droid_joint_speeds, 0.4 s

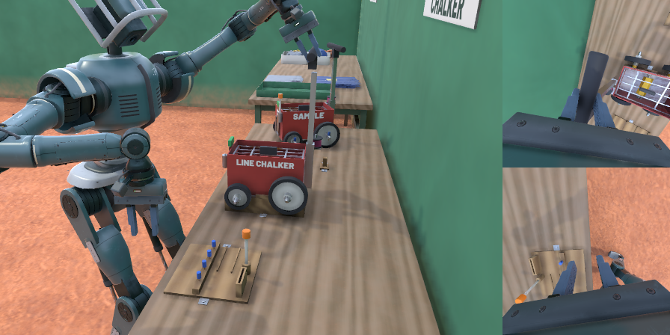R joints 77 68 -79 112 -100 91 104, 426 -330 942, 6 -6 -100, -87 -50 -2, 38. L joints 135 44 -106 79 -85 92 -38, 555 311 1275, 48 16 -86, -81 -30 -50, 26. Torso joints 399. Base. Camera 1085 -942 1459, -48 79 -38, 86 52 0

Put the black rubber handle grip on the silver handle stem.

[0.00, 0.00, 0.00, 0.00, 0.00, 0.00, 0.00, 0.66, -0.03, 0.00, -0.02, 0.00, -0.04, -0.03, 0.03, 0.99, 0.000, 0.000, 0.000, 0.000]
